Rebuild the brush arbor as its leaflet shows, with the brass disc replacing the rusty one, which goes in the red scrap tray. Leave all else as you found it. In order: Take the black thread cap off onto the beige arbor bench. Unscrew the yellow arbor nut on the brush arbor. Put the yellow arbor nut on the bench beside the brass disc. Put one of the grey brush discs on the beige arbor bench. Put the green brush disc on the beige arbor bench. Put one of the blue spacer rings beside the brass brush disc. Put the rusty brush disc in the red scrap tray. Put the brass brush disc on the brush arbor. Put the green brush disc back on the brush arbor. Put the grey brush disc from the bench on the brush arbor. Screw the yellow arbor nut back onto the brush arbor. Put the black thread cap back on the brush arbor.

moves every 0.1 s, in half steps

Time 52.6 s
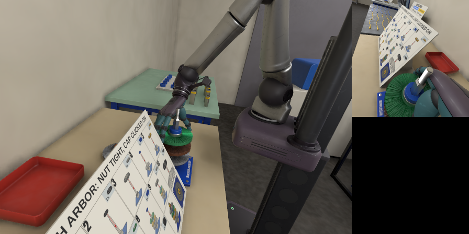C524 R509588398523594476430499429096t515479618i521619616m504619618r487614618l472607601e558470406

Rt500504502r500500499l500497502
Rt500503502i500499500l500496503
Rt500506503l500499501
Rl500501499
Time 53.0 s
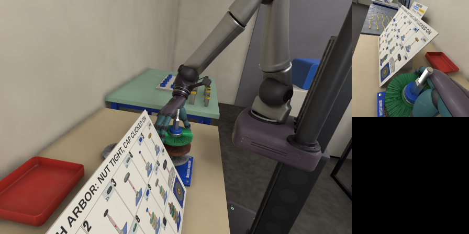C524 R509588398523594476430499429096t515482621i521619616m504619618r487614617l471604602e558470406

Rt500504501r500501500l500507495
Rt500511503i500494503m500497501r500499500
Rt500522504i499488505m500493502r501497501
Rt500528504i499485506m500491502r501495502
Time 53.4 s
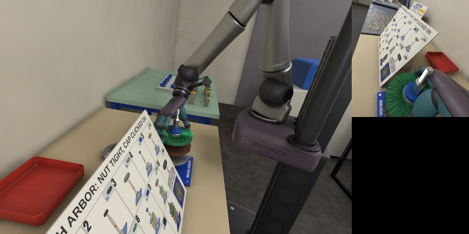C524 R509588398523594476430499429096t515486621i521618616m504618618r487614617l471610598e558470406

hold
Ri499485505m501491502r501495502l500499501
Rr501494502
hold
Rl500500499
hold
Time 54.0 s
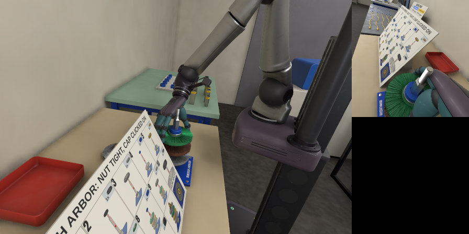C524 R509588398523594476430499429096t515487621i521618616m504618618r487614617l472609599e558470406

hold
R502494501
R502486501
R502478501
